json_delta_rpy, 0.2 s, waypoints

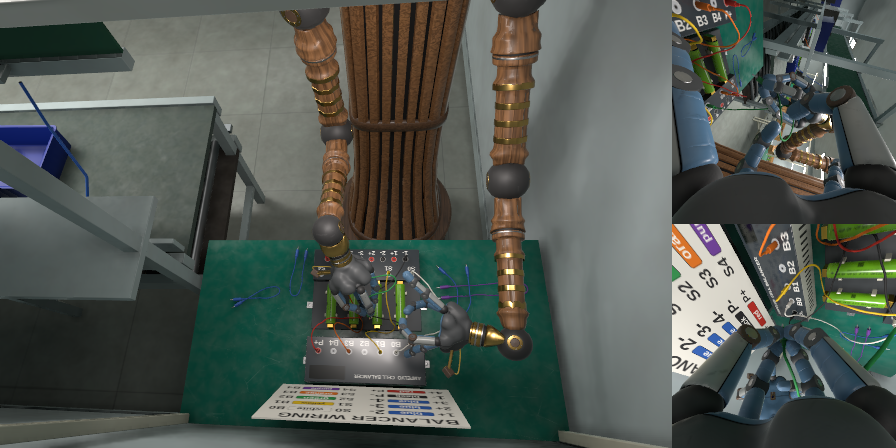R 690 -107 266, 55 33 -77, -55 84 -3, 5, tips 0 -12 180, 11 0 181, 1 13 180, -13 3 182. L 721 -8 325, -26 -94 -22, 78 -33 54, 21, tips 0 20 163, 145 0 158, 0 -20 163, -143 0 161. Base. Camera 934 -63 1466, -39 -11 -92, -4 99 -10

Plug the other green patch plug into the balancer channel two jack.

{"right": {"position": {"x": 16.5, "y": -1.2, "z": -6.9}, "rotation": {"roll": -2.9, "pitch": 5.0, "yaw": 3.6}, "grip": 0.00, "thumb": {"thumb_x": 0.0, "thumb_y": 19.4, "thumb_z": -12.3}, "index": {"index_x": -30.1, "index_y": 0.6, "index_z": -20.6}, "middle": {"middle_x": -1.0, "middle_y": -28.2, "middle_z": -18.5}, "ring": {"ring_x": 32.1, "ring_y": -2.9, "ring_z": -21.5}}, "left": {"position": {"x": 1.3, "y": 3.2, "z": 2.6}, "rotation": {"roll": -0.2, "pitch": 0.2, "yaw": -0.3}, "thumb": {"thumb_x": 0.0, "thumb_y": 0.0, "thumb_z": -0.2}, "index": {"index_x": 1.1, "index_y": 0.0, "index_z": -1.0}, "middle": {"middle_x": -0.3, "middle_y": -0.3, "middle_z": 0.0}, "ring": {"ring_x": -3.1, "ring_y": 0.0, "ring_z": -2.6}}}
